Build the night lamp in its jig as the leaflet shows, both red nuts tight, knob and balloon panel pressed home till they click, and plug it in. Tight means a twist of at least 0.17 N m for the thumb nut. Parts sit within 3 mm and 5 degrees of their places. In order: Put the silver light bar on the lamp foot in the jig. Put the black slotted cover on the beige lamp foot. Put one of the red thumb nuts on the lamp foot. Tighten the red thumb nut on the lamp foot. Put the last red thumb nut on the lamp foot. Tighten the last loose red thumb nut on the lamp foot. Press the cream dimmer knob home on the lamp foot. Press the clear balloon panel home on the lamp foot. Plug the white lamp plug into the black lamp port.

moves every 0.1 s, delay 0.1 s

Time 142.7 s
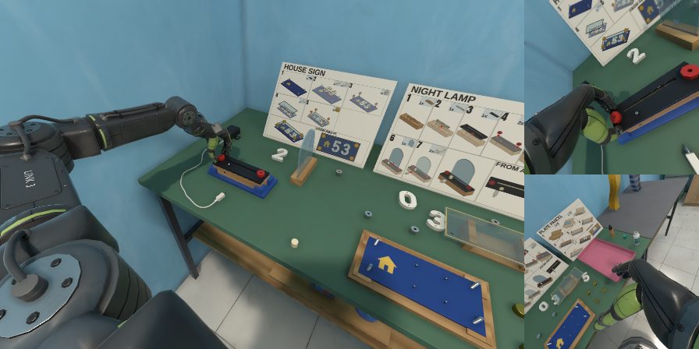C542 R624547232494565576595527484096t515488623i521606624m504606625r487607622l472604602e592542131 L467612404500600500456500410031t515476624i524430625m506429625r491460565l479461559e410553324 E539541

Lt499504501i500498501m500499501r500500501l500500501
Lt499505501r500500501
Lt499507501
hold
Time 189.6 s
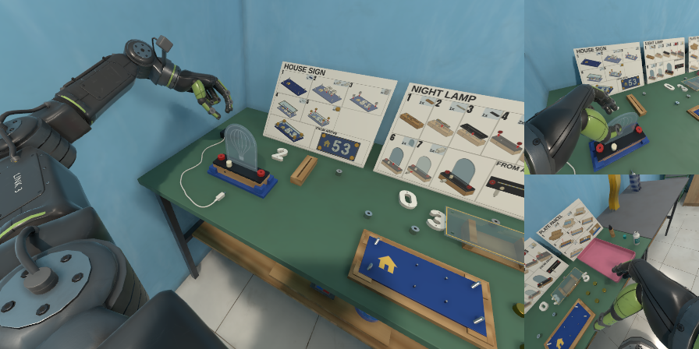C542 R624546232494565576595527484096t515488623i521606624m504606625r487607622l472604602e592542131 L474568396552579469439509421026t515474624i523433625m507433625r490460567l479461560e410552324 E539541

L498490480506517507500
L498493479506516507500
L497495478506516506500
L497498478506516505500
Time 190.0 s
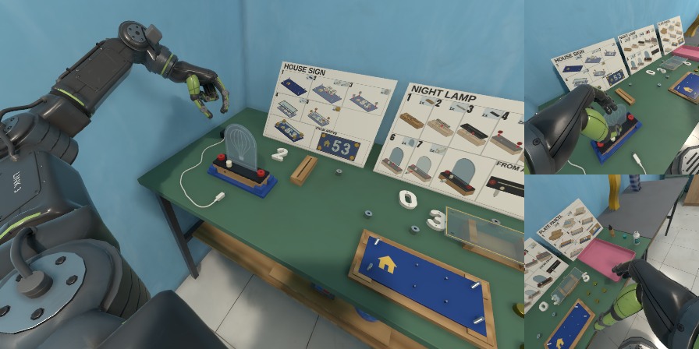C542 R624546232494565576595527484096t515488623i521606624m504606625r487607622l472604602e592542131 L472564387535587465421508439026t515474624i523433625m507433625r490460567l479461560e411551325 E539541

L497502480507516505500
L498506482508517504500
L499511485508517503500
L500515489508516502500
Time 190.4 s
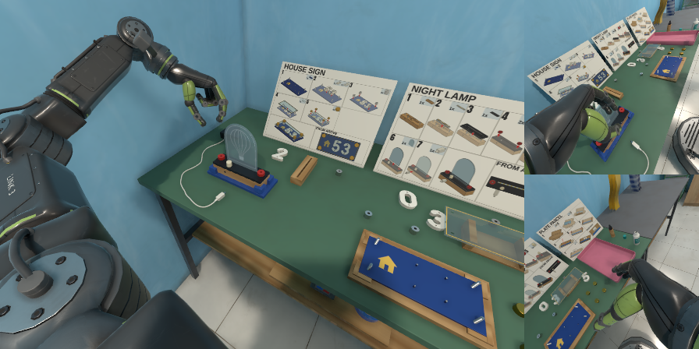C542 R624546232494565576595527484096t515488623i521606624m504606625r487607622l472604602e592542131 L470566378521593469408508462026t515474624i523433625m507433625r490460567l479461560e410551323 E539541

L500519492508515501500
L500522493509516500500
L500523494509516499500
L500523494509515500500
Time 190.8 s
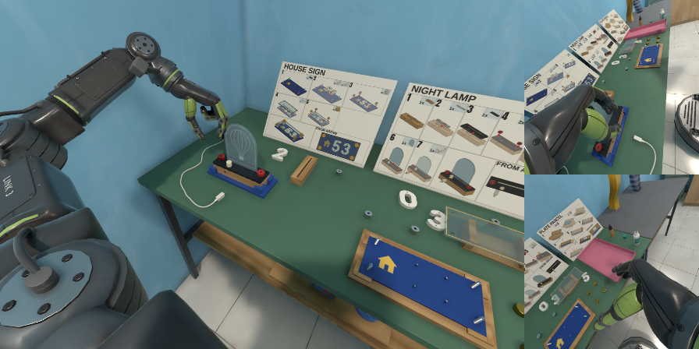C542 R624546232494565576595527484096t515488623i521606624m504606625r487607622l472604602e592542131 L470575375513597478401510487026t515474624i523433625m507433625r490460567l479461560e408551322 E539541

L500522494509515500500
L500522494509516500500
L500523494509516500500
L500523493509516500500
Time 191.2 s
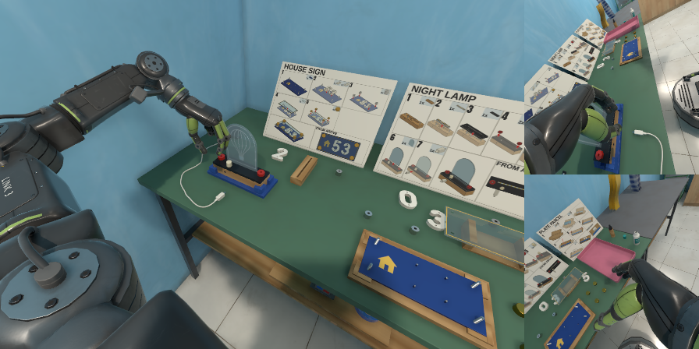C542 R624546232494565576595527484096t515488623i521606624m504606625r487607622l472604602e592542131 L469586372508599489401510512026t515474624i523433625m507433625r490460567l479461560e407552321 E539541

L500522494509515500500
L500522494509515500500
L499523493509516500500
L499523493509516500500
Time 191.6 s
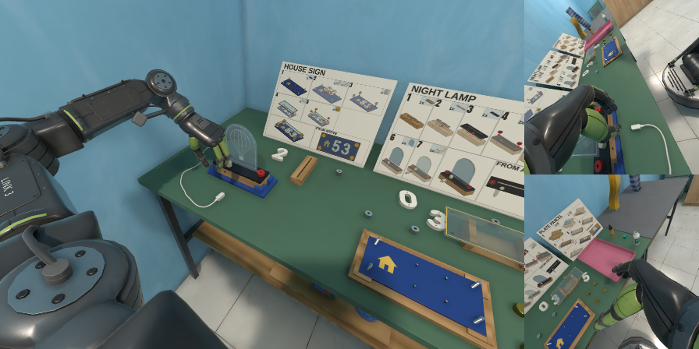C542 R624546232494565576595527484096t515488623i521606624m504606625r487607622l472604602e592542131 L469596370507600501407506536026t515474624i523433625m507433625r490460567l479461560e406552319 E539541

L500525494508515500500
L500527496508514500500
L501529498505509500500
L503527501502504500500
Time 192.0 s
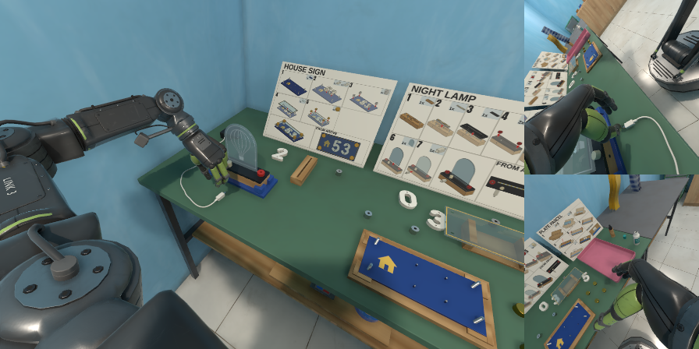C542 R624546232494565576595527484096t515488623i521606624m504606625r487607622l472604602e592542131 L468608368508599512417500556026t515474624i523433625m507433625r490460567l479461560e405553319 E539541

L503516502
L501505501
hold
hold
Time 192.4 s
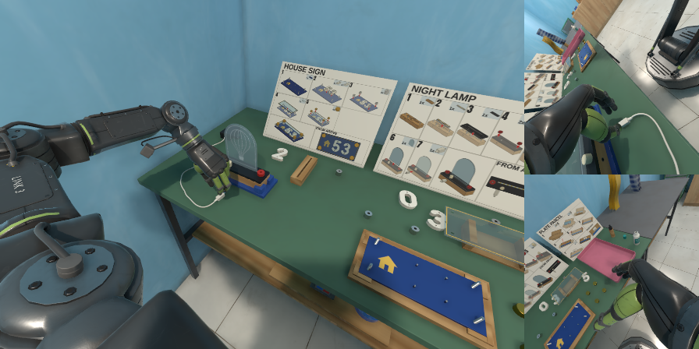C542 R624546232494565576595527484096t515488623i521606624m504606625r487607622l472604602e592542131 L469614368509599512419500558026t515474624i523433625m507433625r490460567l479461560e406554320 E539541

L501508501
L501516503
L502518504
L502517503501500500500
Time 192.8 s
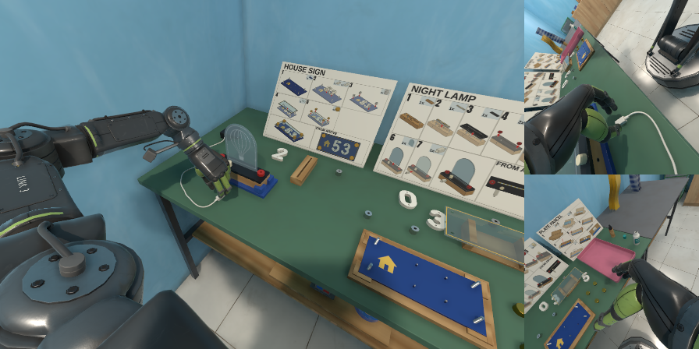C542 R624546232494565576595527484096t515488623i521606624m504606625r487607622l472604602e592542131 L469619369509599512418500558026t515474624i523433625m507433625r490460567l479461560e407554321 E539541

L502515502
L501511502t500495500i500504500m500505500
L501506501
L501502500500501500500t500495500i500504500m500505500
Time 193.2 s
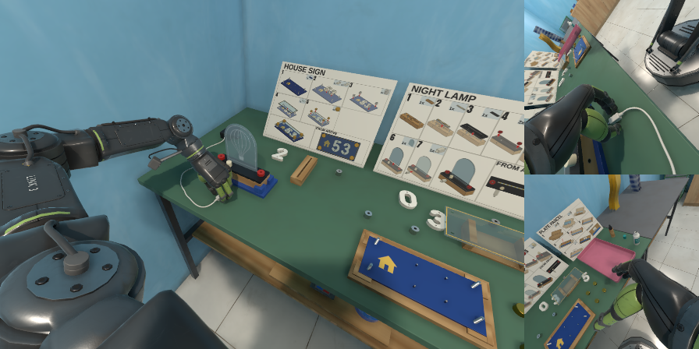C542 R624546232494565576595527484096t515488623i521606624m504606625r487607622l472604602e592542131 L469625370509599513419499558022t515472624i523434625m507435625r490460567l479461560e408556322 E539541

L501500500500500500500t500496500i500504500m500505500
Lt500496500i500504500m500505500
Lt500496500i500505500m500505500
Lt500496500i500505500m500506500
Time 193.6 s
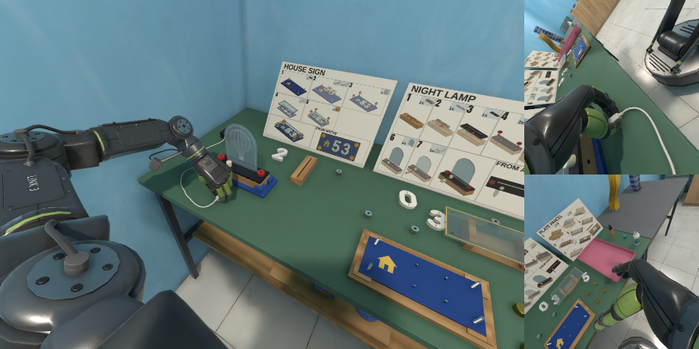C542 R624546232494565576595527484096t515488623i521606624m504606625r487607622l472604602e592542131 L470625370509599513419500558012t515467624i524439625m507441626r490460567l479461560e409556322 E539541

Lt500501500i500505500m499501500
hold
Lt500492498i499502499m499504498r500500499l500500499
Lt501484495i499504498m500507497r500500497l500500498
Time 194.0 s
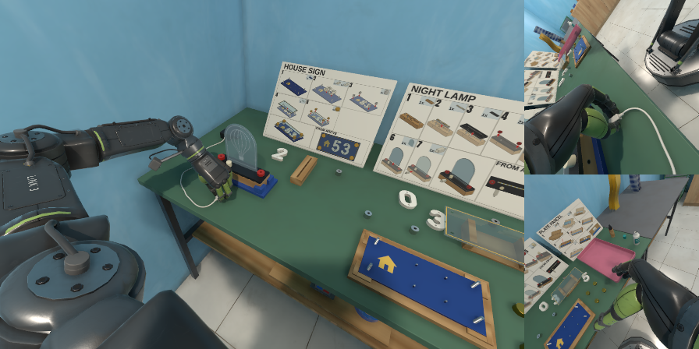C542 R624546232494565576595527484096t515488623i521606624m504606625r487607622l472604602e592542131 L470625370509599513419500558011t515469625i524443626m506442626r490460567l479461560e409556322 E539541

L500498501t502479493i499506497m500510495l501500497
L500488502i499507497r500500497
L499479507500499500500t502482494i499508497r500500497l501499497
L494482520500496500500r500500497
